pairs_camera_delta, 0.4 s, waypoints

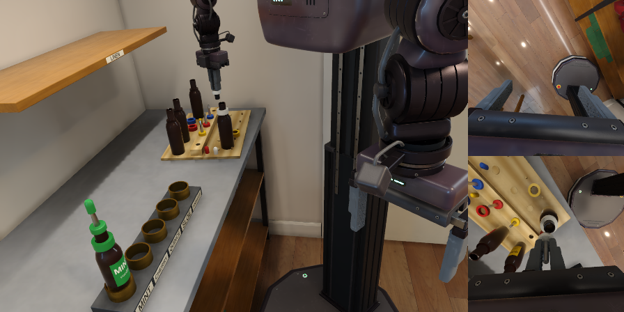R -63 -240 1225, 11 86 49, 72 27 -64, 10. L 210 110 452, 11 86 49, -61 -33 72, 110. Base. Camera 637, -11 -86 -49

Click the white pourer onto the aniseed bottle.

R: position x=+13 y=+2 z=+3 rotation rx=-0.1 ry=+0.2 rz=-0.2 grip=-10 | L: position x=-2 y=+0 z=+0 rotation rx=-0.1 ry=+0.0 rz=+0.0 | base forward=+0 left=+0 turn_left=+0.0
